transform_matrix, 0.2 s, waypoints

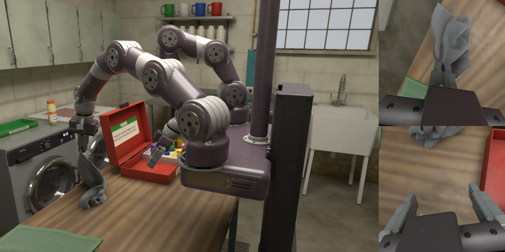R 348 -96 178, 52 17 -84, 31 -95 0, 94. L 602 0 223, 22 -7 -97, -92 -34 -18, 4. Base. Camera -116 814 623, 31 -91 -29, -94 -33 1
right matrix: 0.795 0.312 0.519 0.348 0.264 -0.950 0.167 -0.096 0.546 0.004 -0.838 0.178; gripper: 0.094
left matrix: 0.316 -0.923 0.219 0.602 -0.939 -0.337 -0.067 0.000 0.136 -0.184 -0.973 0.223; gripper: 0.004
base: 0.000 0.000 0.000

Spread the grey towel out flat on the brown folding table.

right matrix: 0.796 0.312 0.519 0.348 0.264 -0.950 0.167 -0.096 0.545 0.004 -0.838 0.178
left matrix: 0.171 -0.959 0.226 0.590 -0.978 -0.193 -0.076 -0.005 0.116 -0.208 -0.971 0.258; gripper: 0.000
